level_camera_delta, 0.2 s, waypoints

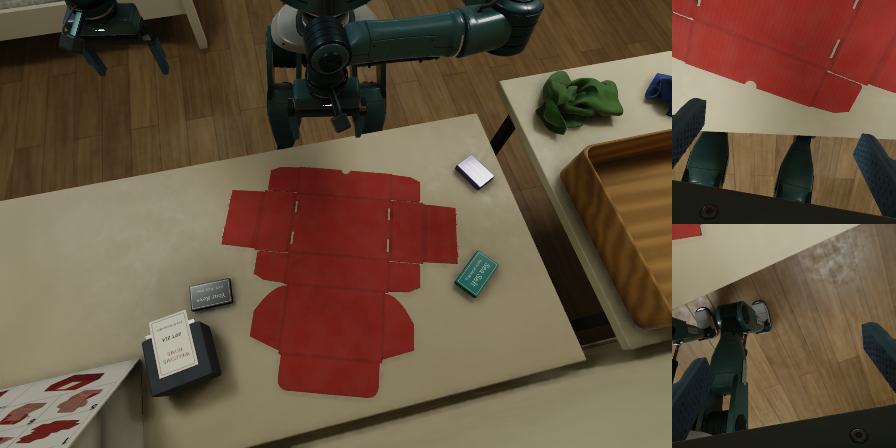R -384 587 567, 0 100 0, -100 0 -5, 110. L -8 637 459, 0 100 0, -100 0 -5, 110. Base. Camera 896, 1 92 38, 100 -1 0

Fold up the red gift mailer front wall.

R500500500 L500501500 B527546459
